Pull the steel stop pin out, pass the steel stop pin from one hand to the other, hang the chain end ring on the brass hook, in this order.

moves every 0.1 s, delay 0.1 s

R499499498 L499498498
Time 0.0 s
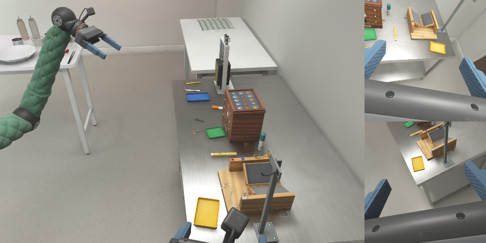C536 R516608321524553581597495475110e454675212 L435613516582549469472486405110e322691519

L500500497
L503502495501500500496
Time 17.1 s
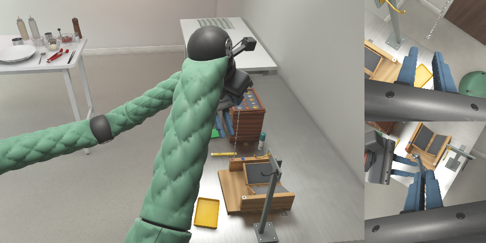C536 R535601412539583540570502428005e468626296 L535646428528573438409498458022e417676481

R502484497499503500500
R501491499
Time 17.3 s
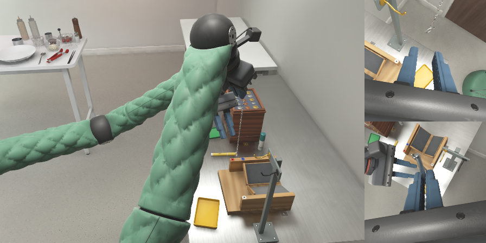C536 R537596411540584538568501427005e467622297 L535646428528573438409500459022e417677481

L499498499
R499498498
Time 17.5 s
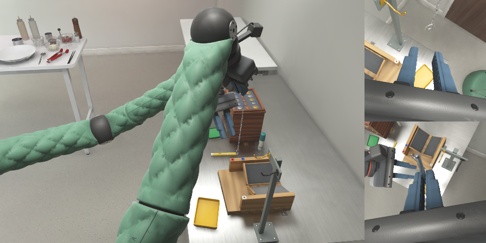C536 R537594411541584537567500425005e466620298 L535646428528573438409500459022e417677481

hold
hold
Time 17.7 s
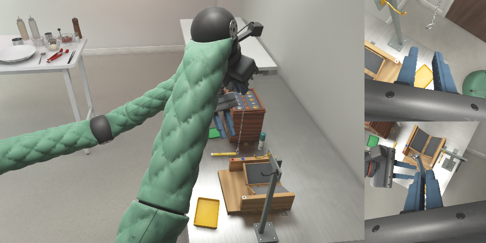C536 R538594411541584537567500425005e466620298 L535646428528573438409500459022e417677481

hold
hold
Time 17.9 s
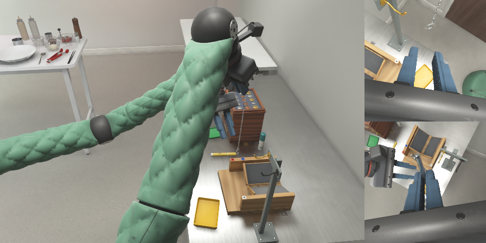C536 R538594411541584537567500425005e466620298 L535646428528573438409500459022e417677481

hold
hold
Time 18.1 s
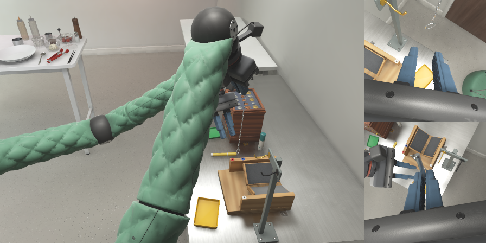C536 R538594411541584537567500425005e466620298 L535646428528573438409500459022e417677481

hold
hold
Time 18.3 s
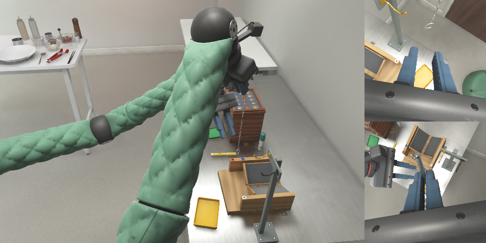C536 R537594411541584537567500425005e466620298 L535646428528573438409500459022e417677481

hold
hold
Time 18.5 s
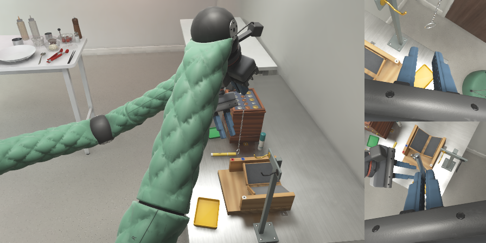C536 R538594411541584537567500425005e466620298 L535646428528573438409500459022e417677481

hold
hold
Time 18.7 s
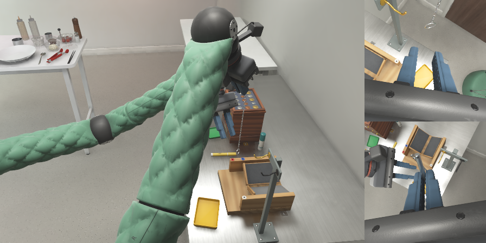C536 R538594411541584537567500425005e466620298 L535646428528573438409500459022e417677481

hold
hold
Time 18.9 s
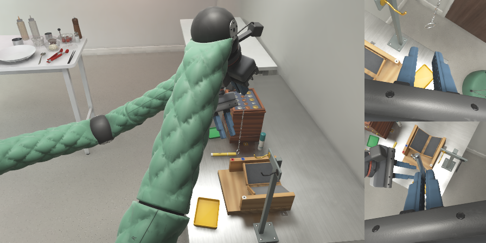C536 R538594411541584537567500425005e466620298 L535646428528573438409500459022e417677481

hold
hold
L500498498500503500500
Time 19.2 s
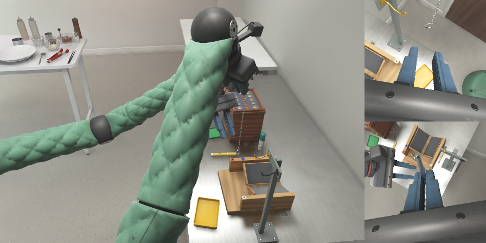C536 R538594411541584537567500425005e466620298 L535646428528573438409500459022e417677481

L501499497499506500500
L504499495499510499500
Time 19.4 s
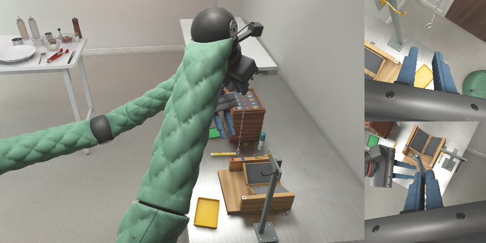C536 R537594411541584537567500425005e466620298 L535646428527573437408500460022e417676480

L506500495499515499500
L507500494499518499500
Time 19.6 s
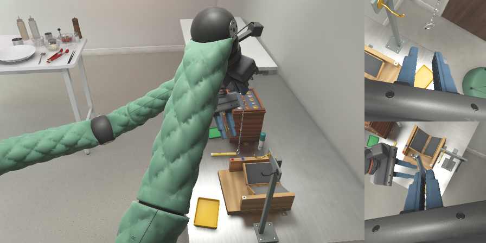C536 R538594411541584537567500425005e466620298 L536646428523572435406500466022e419676479

L507501493498519500500e522480479
L506501493499520500500e519471483
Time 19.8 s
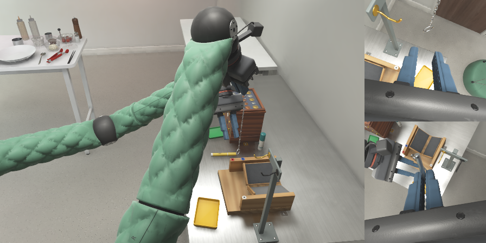C536 R538594411541584537567500425005e466620298 L538647427515572432402500479022e422674475

L505500493499520500500e518465484
L504501492499520499500e519464482
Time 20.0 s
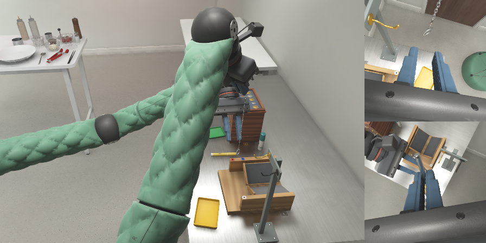C536 R538594411541584537567500425005e466620298 L540648425505571429400500493022e425668473

L503502491499519499500e520466479
L502502489499518500500e521468475
